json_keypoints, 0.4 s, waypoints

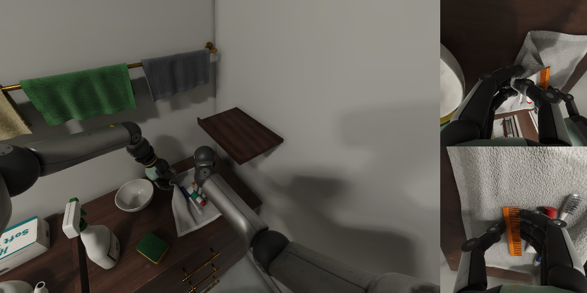R 603 -21 21, 6 -1 -100, -68 73 -5, 23, tips 0 -22 145, 23 18 146, 0 18 146, -23 18 146. L 641 138 56, -2 -31 -95, 42 -87 27, 2, tips 0 11 144, 23 6 143, 0 -9 147, -23 2 144. Base. Head -8 42. Camera 139 -10 706, 73 -10 -67, -14 -99 0
{"right": {"points": [595.9, -20.1, 140.8, 618.0, -37.1, 22.1, 588.8, -5.8, 19.9], "thumb": [0.0, -22.1, 144.5], "index": [23.0, 18.5, 145.8], "middle": [0.0, 18.4, 146.2], "ring": [-23.0, 18.5, 146.5]}, "left": {"points": [642.5, 175.1, 169.9, 645.2, 128.7, 58.7, 635.8, 147.8, 52.7], "thumb": [0.0, 11.0, 144.2], "index": [23.0, 6.3, 143.4], "middle": [0.0, -8.8, 147.0], "ring": [-23.0, 1.9, 143.6]}, "base": [0.0, 0.0, 0.000], "head": [-0.140, 0.732]}

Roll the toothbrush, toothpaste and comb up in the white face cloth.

{"right": {"points": [595.6, -20.7, 139.6, 611.3, -30.9, 20.5, 595.1, -13.5, 19.3], "thumb": [0.0, -16.3, 143.0], "index": [23.0, 17.2, 145.3], "middle": [0.0, 15.4, 145.8], "ring": [-23.0, 14.9, 145.6]}, "left": {"points": [642.5, 175.0, 170.0, 644.7, 129.5, 58.5, 636.3, 146.8, 53.1], "thumb": [0.0, -1.5, 138.1], "index": [23.0, 7.6, 142.7], "middle": [0.0, 1.2, 142.8], "ring": [-23.0, 3.4, 142.9]}}
